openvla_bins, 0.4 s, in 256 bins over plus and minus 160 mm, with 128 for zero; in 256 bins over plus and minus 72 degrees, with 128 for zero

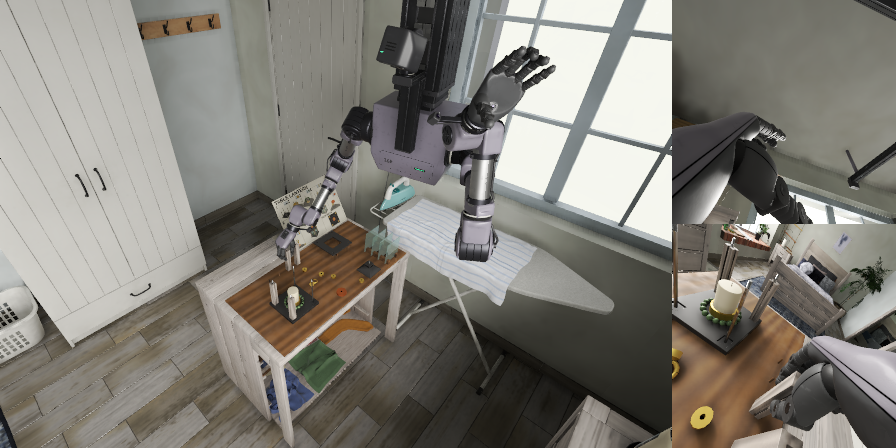R -237 158 1801, 0 79 61, -69 44 -58, 17, tips 15 30 124, 22 63 125, 5 62 125, -11 40 65, -27 38 58. L 288 -225 618, -10 38 -92, -35 85 39, 96, tips 15 12 123, 26 -105 124, 5 -106 125, -16 -106 122, -40 -102 103. Base. Camera 1322, 0 -79 -61

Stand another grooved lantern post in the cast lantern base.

127 122 124 128 128 128 4 128 132 127 128 124 127 128 125 127 128 128 126 128 128 127 128 128 128 128 128 128 255 128 128 128 128 128 128 128 128 128 128 128 128 128 128 128 128 128 128
